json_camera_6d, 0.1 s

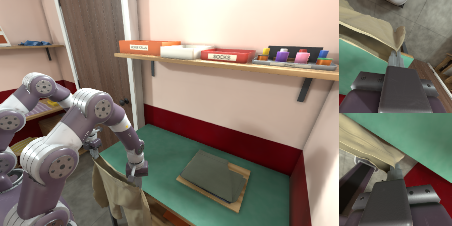R -145 339 756, 0 90 43, 99 -6 13, 2. L -434 252 934, -1 90 44, -92 -18 36, 2. Base. Camera 717, 1 -90 -43
{"right": {"position": [-0.145, 0.339, 0.756], "rotation": [-0.140, -0.423, 0.895, 0.990, -0.057, 0.128], "gripper": 0.002}, "left": {"position": [-0.434, 0.252, 0.934], "rotation": [-0.402, 0.402, -0.823, -0.916, -0.182, 0.358], "gripper": 0.002}, "base": [0.000, 0.000, 0.000]}

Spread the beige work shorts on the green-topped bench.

{"right": {"position": [-0.145, 0.338, 0.756], "rotation": [-0.142, -0.423, 0.895, 0.990, -0.057, 0.130], "gripper": 0.000}, "left": {"position": [-0.434, 0.252, 0.934], "rotation": [-0.402, 0.402, -0.823, -0.916, -0.183, 0.358], "gripper": 0.003}, "base": [0.000, 0.000, 0.000]}
